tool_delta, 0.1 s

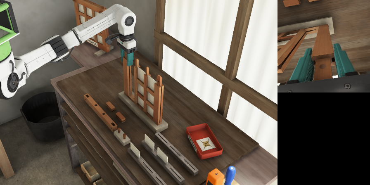R -60 880 1290, 0 100 0, -58 0 82, 40. Base. Camera 1980, 0 64 77, 100 0 0

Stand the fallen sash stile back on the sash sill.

R500500499500500500510 B500500500
